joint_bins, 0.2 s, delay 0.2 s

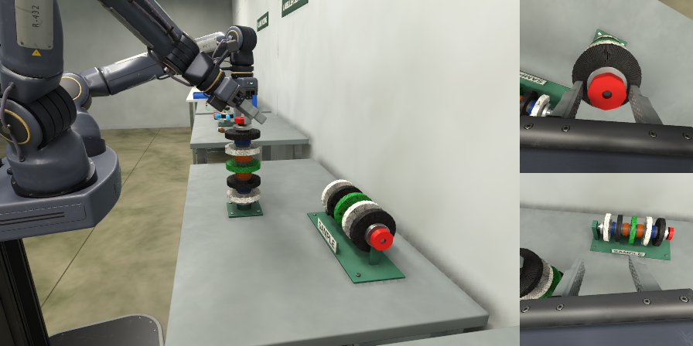R joints 29 16 44 125 72 -31 93, 512 -189 342, 77 2 -64, 3 -100 0, 60. L joints 5 69 71 68 106 -99 -116, 542 7 304, 0 0 -100, -12 99 0, 62. Torso joints 566. Base. Camera 247 -937 467, 33 89 -32, 94 -35 0

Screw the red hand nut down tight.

128 129 128 128 127 128 129 139 128 126 125 130 129 131 210 144 129 128 128 128
